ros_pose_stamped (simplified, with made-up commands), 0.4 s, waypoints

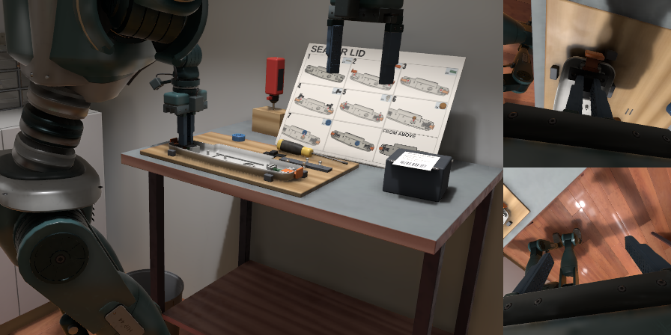R 347 -332 289, 0 0 -100, 0 -100 0, 110. L 321 244 44, 1 0 -100, 92 40 1, 12. Base. Camera -222 -956 384, 50 81 -30, 86 -51 4
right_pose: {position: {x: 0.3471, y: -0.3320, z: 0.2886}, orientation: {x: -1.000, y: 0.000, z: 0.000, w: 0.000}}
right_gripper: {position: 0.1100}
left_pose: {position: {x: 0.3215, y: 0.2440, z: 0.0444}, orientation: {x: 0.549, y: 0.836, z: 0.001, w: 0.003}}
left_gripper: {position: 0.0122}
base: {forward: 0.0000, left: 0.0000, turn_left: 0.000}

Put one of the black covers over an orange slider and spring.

right_pose: {position: {x: 0.3471, y: -0.3320, z: 0.2887}, orientation: {x: -1.000, y: 0.000, z: 0.000, w: 0.000}}
left_pose: {position: {x: 0.3215, y: 0.2441, z: 0.0443}, orientation: {x: 0.549, y: 0.836, z: -0.001, w: 0.000}}
left_gripper: {position: 0.0272}
base: {forward: 0.0005, left: -0.0003, turn_left: -0.001}
